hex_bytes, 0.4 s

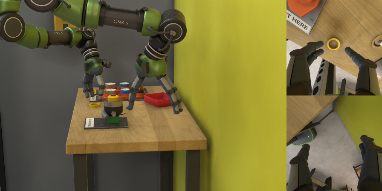R 26 343 1302, 6 100 0, 90 -6 -43, 126, tips 0 -75 146, 12 74 147, -12 74 147. L -194 435 1829, 0 100 1, 60 1 -80, 55, tips 0 37 146, 12 -35 146, -12 -35 147. Base. Camera 481, 0 23 97, 100 1 0

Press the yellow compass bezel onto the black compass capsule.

8048018018008008000008008008008008008008008008007FF8018808008008009BE8007C88018008397FF8008457FF800800800
